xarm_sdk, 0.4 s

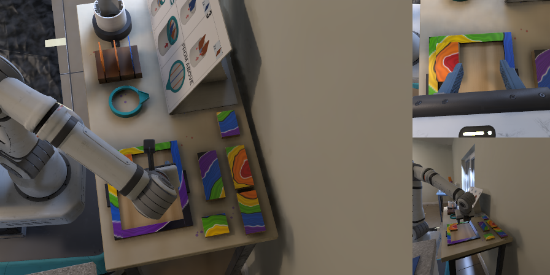R 393 -99 65, -5 59 -81, 99 13 4, 62. Camera 446 -528 1138, 7 42 -90, 100 -8 4
arm.set_servo_cartesian([392.9, -99.3, 65.4, 177.0, -36.1, 99.5])
arm.set_gripper_position(480)

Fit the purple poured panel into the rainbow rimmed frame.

arm.set_servo_cartesian([491.7, -124.8, 63.3, 178.8, -39.5, 97.1])
